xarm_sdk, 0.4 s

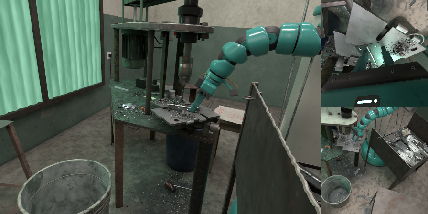R 35 -492 644, -5 -43 -90, 100 -1 -5, 39. Camera 757 -403 898, -90 -28 -35, -32 95 7
arm.set_servo_cartesian([35.1, -491.6, 644.4, -176.6, 25.4, 91.1])
arm.set_gripper_position(303)

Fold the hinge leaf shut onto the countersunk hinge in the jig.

arm.set_servo_cartesian([35.7, -478.8, 643.8, -176.4, 24.3, 93.3])
arm.set_gripper_position(269)
